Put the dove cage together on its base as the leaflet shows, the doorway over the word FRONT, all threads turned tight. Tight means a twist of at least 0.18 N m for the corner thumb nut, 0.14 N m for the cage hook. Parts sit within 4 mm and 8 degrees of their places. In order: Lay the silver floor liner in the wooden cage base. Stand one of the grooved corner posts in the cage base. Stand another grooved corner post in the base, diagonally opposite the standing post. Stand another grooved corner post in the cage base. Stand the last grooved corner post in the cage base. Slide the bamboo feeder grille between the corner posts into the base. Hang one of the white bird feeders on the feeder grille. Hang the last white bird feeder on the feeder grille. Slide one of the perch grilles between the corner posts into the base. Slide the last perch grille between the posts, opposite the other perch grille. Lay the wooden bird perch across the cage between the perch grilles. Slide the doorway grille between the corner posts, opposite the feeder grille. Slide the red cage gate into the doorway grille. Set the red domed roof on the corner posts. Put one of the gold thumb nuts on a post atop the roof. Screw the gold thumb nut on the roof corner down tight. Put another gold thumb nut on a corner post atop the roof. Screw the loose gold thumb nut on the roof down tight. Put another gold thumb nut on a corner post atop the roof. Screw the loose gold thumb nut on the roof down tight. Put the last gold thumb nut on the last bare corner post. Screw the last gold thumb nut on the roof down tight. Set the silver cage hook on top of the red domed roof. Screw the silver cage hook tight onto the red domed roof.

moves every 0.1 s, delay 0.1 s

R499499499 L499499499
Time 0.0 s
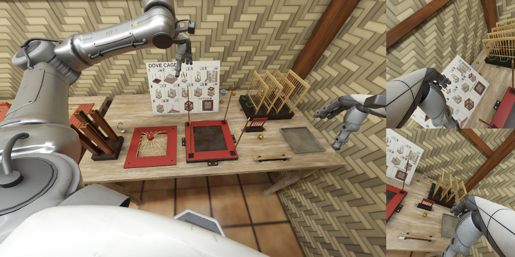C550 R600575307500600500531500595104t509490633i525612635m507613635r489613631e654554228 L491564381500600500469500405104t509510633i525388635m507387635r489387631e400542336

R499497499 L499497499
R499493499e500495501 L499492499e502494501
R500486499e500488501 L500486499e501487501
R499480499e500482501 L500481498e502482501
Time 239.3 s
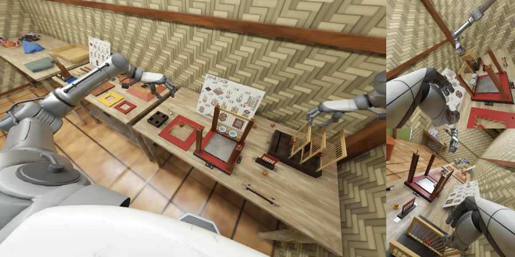C550 R651619351500600500416500554025t515530634i524570635m506571635r489571632e643555260 L466603385534594505407535488044t514480634i525419636m506419635r489418631e375575311

hold
Ri500502501m500501500
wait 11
L501499498
hold
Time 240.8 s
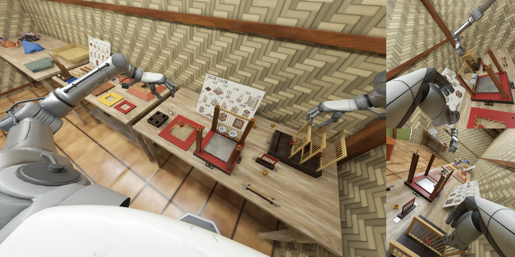C550 R651619351500600500416500554023t515531634i524570636m506571635r489571632e643555260 L466603385534594505407535488044t514480634i525419636m506419635r489418631e375575311

hold
hold
R499506497
R500514496501501501500
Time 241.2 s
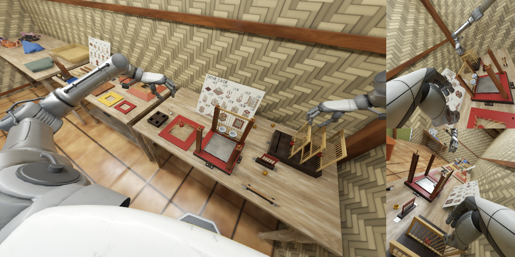C550 R651619351500600500416500554023t515531634i524570636m506571635r489571632e644555260 L466603385534594505407535488044t514480634i525419636m506419635r489418631e375575311

R500519497
R500519498
R499516498
R499510499
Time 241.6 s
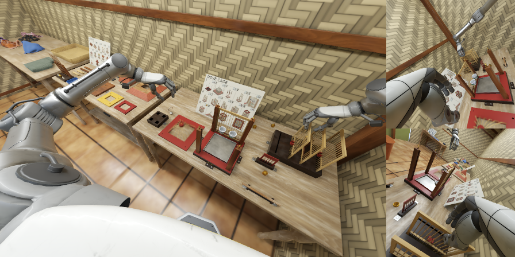C550 R651628351499600501416499555023t515531634i524570636m506571635r489571632e643559260 L466603385534594505407535488044t514480634i525419636m506419635r489418631e375575311

R499504499
R499501498
hold
hold
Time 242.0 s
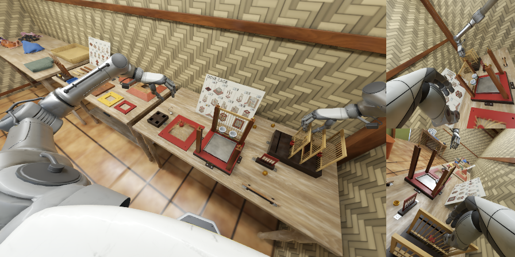C550 R651630351499600501416499555023t515531634i524570636m506571635r489571632e643561260 L466603385534594505407535488044t514480634i525419636m506419635r489418631e375575311

Rt501507500i501494500m500493500r500508500
Rt503516498
Rt503516498i501494500m500493500r500507500
Ri499493499m500491498
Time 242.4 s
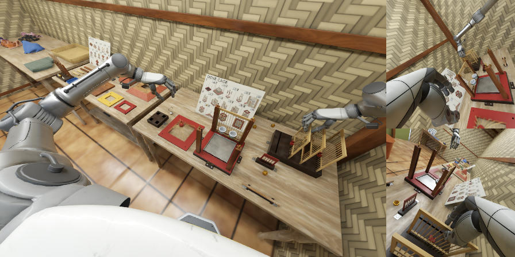C550 R651630351499600501416499555007t517541633i525565636m506564635r489578632e643561260 L466603385534594505407535488044t514480634i525419636m506419635r489418631e375575311

Rt501507499i499492499m500491498
Rt502510497i499492498m500491497
Rt503514496i499491498m500490497
Ri498490497m500489495
Rm499488494
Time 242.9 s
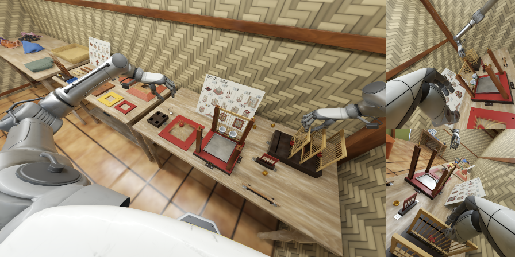C550 R651630351499600501416499555001t517543634i526561636m507561636r489580632e643561260 L466603385534594505407535488044t514480634i525419636m506419635r489418631e375575311

Rm499488493
Rm498488493
hold
R500498499
R500489499
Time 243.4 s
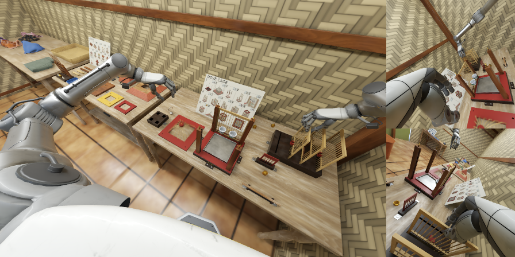C550 R651630351499600501416499555001t517542635i525559636m505559635r489580632e643561261 L466603385534594505407535488044t514480634i525419636m506419635r489418631e375575311

R500479499
R499472498
R499469498500500500500
R499464499e499482503
